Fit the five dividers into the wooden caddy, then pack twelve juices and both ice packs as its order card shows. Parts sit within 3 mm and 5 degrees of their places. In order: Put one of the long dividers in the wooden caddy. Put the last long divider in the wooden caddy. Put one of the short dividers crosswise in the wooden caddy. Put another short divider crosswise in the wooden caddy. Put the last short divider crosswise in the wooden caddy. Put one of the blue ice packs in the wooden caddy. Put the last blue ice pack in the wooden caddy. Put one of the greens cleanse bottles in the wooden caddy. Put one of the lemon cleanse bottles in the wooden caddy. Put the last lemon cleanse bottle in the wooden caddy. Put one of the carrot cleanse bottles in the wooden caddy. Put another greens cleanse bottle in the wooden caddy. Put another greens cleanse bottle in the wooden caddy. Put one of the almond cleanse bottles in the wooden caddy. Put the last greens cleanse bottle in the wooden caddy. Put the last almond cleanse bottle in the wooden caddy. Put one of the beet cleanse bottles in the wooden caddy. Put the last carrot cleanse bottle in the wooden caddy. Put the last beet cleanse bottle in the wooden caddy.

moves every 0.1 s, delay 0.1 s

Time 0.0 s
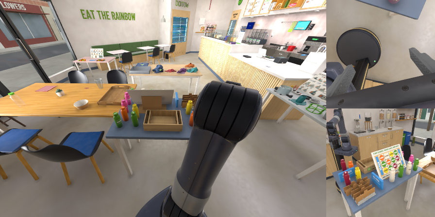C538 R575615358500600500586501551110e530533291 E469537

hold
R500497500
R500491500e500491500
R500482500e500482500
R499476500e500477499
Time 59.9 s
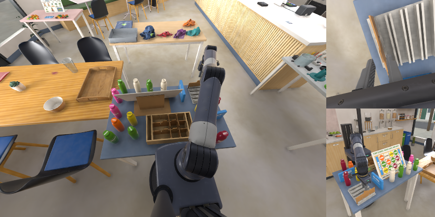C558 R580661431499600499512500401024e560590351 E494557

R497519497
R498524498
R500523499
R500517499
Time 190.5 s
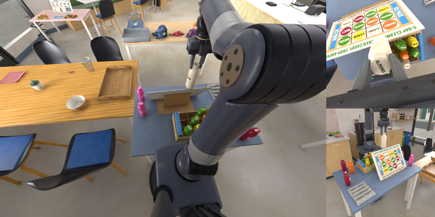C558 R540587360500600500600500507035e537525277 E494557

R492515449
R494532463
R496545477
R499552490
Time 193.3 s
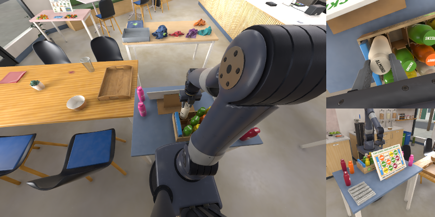C558 R537642344500600499600500507035e537526283 E494557

R500525499
R500520499
R500516499
R501511500
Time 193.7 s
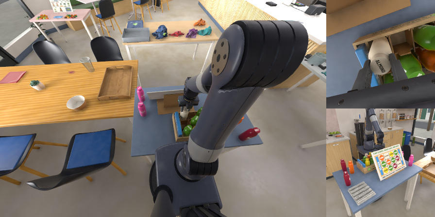C558 R537653343500600499600500507035e537528293 E494557

R501507500500500500514
hold
R500501499
hold
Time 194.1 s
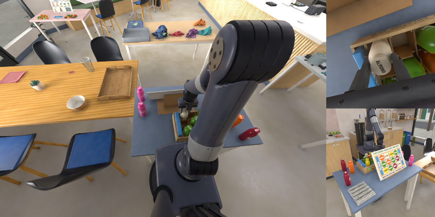C558 R537657344500600499600500507049e537529296 E494557

hold
hold
R501488499
R502475500
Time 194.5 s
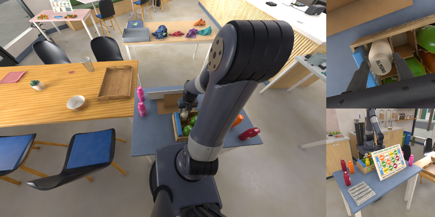C558 R537657343500600499600500507049e537529296 E494557

R509463503500500500503
R519456506
R533463509
R544475512
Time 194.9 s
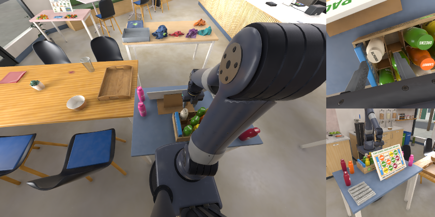C558 R545639346500600500600500507052e538525283 E494557

R551487514
R553496515
R555503516
R555506516
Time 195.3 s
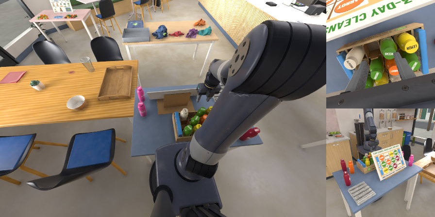C558 R564635351500600499600500507052e542526286 E494557

R554507515
R554508515
R554508515
R554508515
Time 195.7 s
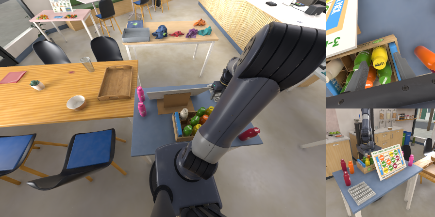C558 R590638359499600499600501507052e556532299 E494557

R554508515
R555508515
R554507515
R553507515
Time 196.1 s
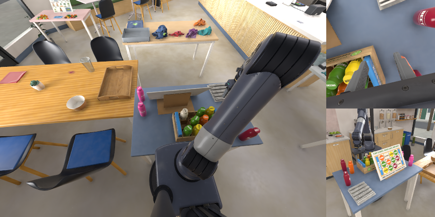C558 R611641365499600499600501507052e566539306 E494557

R553507515
R552507514
R553507515
R550507514
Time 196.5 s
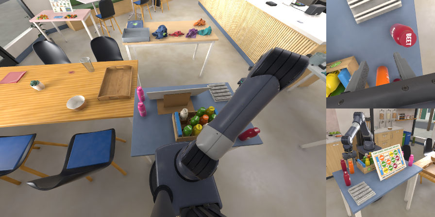C558 R637644373499600499600501507052e583555316 E494557

R538505510
R525503506
R512501503
R503500501
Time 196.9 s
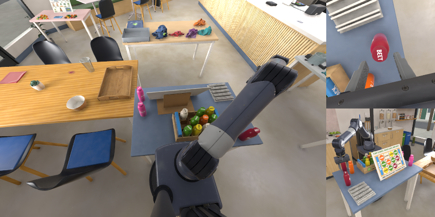C558 R649646376500600499600501507052e590564319 E494557

hold
hold
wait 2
R499498499
R498498499
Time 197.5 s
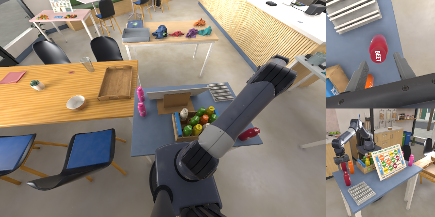C558 R649646376500600499600500507052e591565319 E494557

hold
hold
hold
R497510499
R495521499
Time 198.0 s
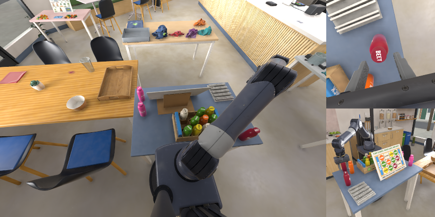C558 R648646376500600500600500507052e591565319 E494557

R496527499
R498525499
R499519498
R499510499
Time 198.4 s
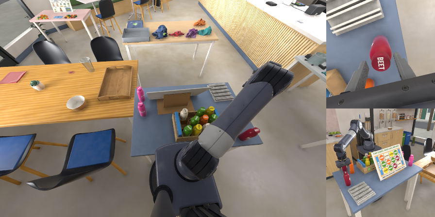C558 R647656376500600499600500507052e592568321 E494557

R499504499
hold
hold
hold
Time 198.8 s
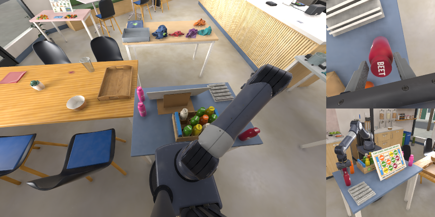C558 R647659376500600499600500507052e592569321 E494557

R500499499500500500460
R500499499500500500460
R499499499500500500460
R499500499500500500460
hold
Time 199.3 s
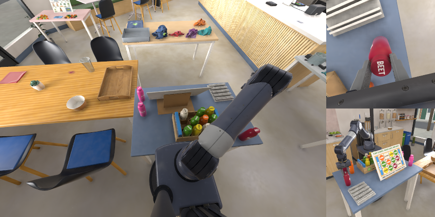C558 R647658376500600499600500507035e592569321 E494557

hold
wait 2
R499491499
R499478499
R498459500
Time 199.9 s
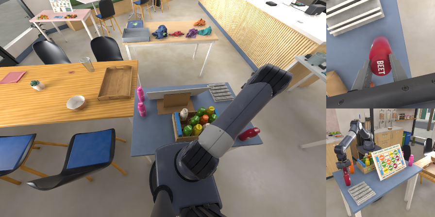C558 R647658376500600499600500507035e592568321 E494557

R495448499
R487445496
R477450492
R465459488
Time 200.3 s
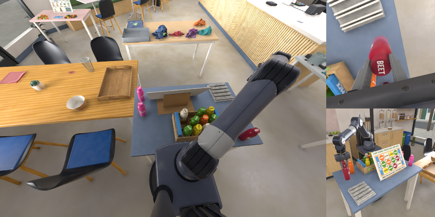C558 R643636375500600499600500507035e585556316 E494557

R457466486
R452475484
R450481483
R449485483
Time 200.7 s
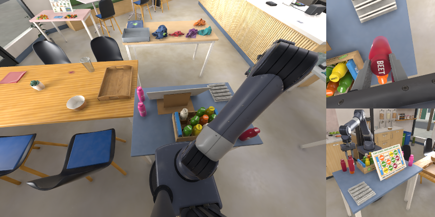C558 R628624370500600499600500507035e574544309 E494557

R448487483
R447488483
R447488482
R448488483
